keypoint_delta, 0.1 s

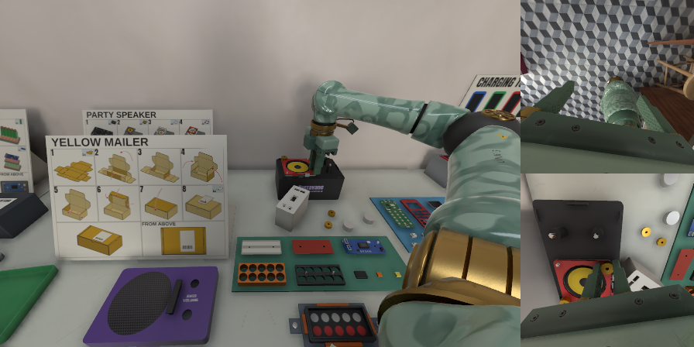R 173 327 514, 0 100 0, 26 1 -97, 20. L -424 304 -339, 0 100 1, 20 -1 98, 110. Base. Head -44 34. Camera 1261, 0 56 83, 100 0 0

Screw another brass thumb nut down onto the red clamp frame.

R501498500503501495496501506 L500500500 B500500500
